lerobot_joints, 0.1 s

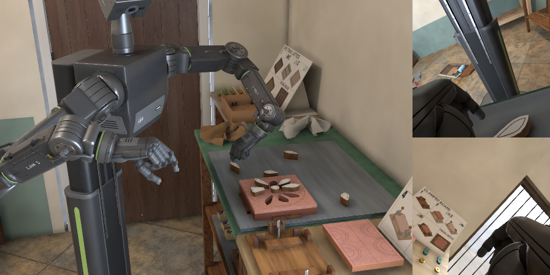R joints -46 56 73 120 108 -53 -26, 391 -450 368, 54 20 -82, 77 28 57, 19, tips 12 17 104, 13 62 105, 5 36 62, -8 34 55, -18 33 50. L joints 83 61 -116 103 -63 77 84, 323 275 75, -20 19 -96, 67 74 0, 20, tips 12 -17 104, 12 -62 105, 5 -36 63, -8 -34 55, -18 -33 50. Torso joints 787. Base. Camera 803 -1265 811, -34 86 -38, 93 35 -3
{"right_j1.pos": -46.0, "right_j2.pos": 56.3, "right_j3.pos": 73.4, "right_j4.pos": 119.8, "right_j5.pos": 107.8, "right_j6.pos": -52.7, "right_j7.pos": -25.9, "right_grip.pos": 24, "right_thumb_x.pos": 12.4, "right_thumb_y.pos": 17.1, "right_thumb_z.pos": 104.2, "right_index_x.pos": 12.5, "right_index_y.pos": 61.9, "right_index_z.pos": 105.3, "right_middle_x.pos": 5.5, "right_middle_y.pos": 36.2, "right_middle_z.pos": 61.9, "right_ring_x.pos": -8.3, "right_ring_y.pos": 33.6, "right_ring_z.pos": 55.3, "right_little_x.pos": -18.2, "right_little_y.pos": 33.0, "right_little_z.pos": 50.1, "left_j1.pos": 82.8, "left_j2.pos": 61.1, "left_j3.pos": -115.7, "left_j4.pos": 103.4, "left_j5.pos": -63.0, "left_j6.pos": 76.7, "left_j7.pos": 84.2, "left_grip.pos": 24, "left_thumb_x.pos": 12.3, "left_thumb_y.pos": -16.8, "left_thumb_z.pos": 104.4, "left_index_x.pos": 12.5, "left_index_y.pos": -61.8, "left_index_z.pos": 105.0, "left_middle_x.pos": 5.4, "left_middle_y.pos": -36.4, "left_middle_z.pos": 62.5, "left_ring_x.pos": -8.2, "left_ring_y.pos": -33.6, "left_ring_z.pos": 55.4, "left_little_x.pos": -17.8, "left_little_y.pos": -33.0, "left_little_z.pos": 50.3, "t1.pos": 787.2, "forward.pos": 0.0, "left.pos": 0.0, "turn_left.pos": 0.0}

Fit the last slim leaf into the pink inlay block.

{"right_j1.pos": -46.0, "right_j2.pos": 56.4, "right_j3.pos": 73.5, "right_j4.pos": 119.7, "right_j5.pos": 107.8, "right_j6.pos": -52.7, "right_j7.pos": -25.7, "right_grip.pos": 24, "right_thumb_x.pos": 12.5, "right_thumb_y.pos": 16.9, "right_thumb_z.pos": 104.2, "right_index_x.pos": 12.5, "right_index_y.pos": 61.9, "right_index_z.pos": 105.3, "right_middle_x.pos": 5.5, "right_middle_y.pos": 36.3, "right_middle_z.pos": 62.1, "right_ring_x.pos": -8.3, "right_ring_y.pos": 33.6, "right_ring_z.pos": 55.4, "right_little_x.pos": -18.1, "right_little_y.pos": 33.1, "right_little_z.pos": 50.1, "left_j1.pos": 80.7, "left_j2.pos": 63.4, "left_j3.pos": -119.3, "left_j4.pos": 103.4, "left_j5.pos": -65.0, "left_j6.pos": 72.8, "left_j7.pos": 81.1, "left_grip.pos": 24, "left_thumb_x.pos": 12.3, "left_thumb_y.pos": -16.8, "left_thumb_z.pos": 104.4, "left_index_x.pos": 12.0, "left_index_y.pos": -61.0, "left_index_z.pos": 105.0, "left_middle_x.pos": 4.6, "left_middle_y.pos": -36.4, "left_middle_z.pos": 62.7, "left_ring_x.pos": -8.3, "left_ring_y.pos": -32.9, "left_ring_z.pos": 55.4, "left_little_x.pos": -17.2, "left_little_y.pos": -33.0, "left_little_z.pos": 50.3, "t1.pos": 786.2, "forward.pos": 0.0, "left.pos": -0.1, "turn_left.pos": 0.0}
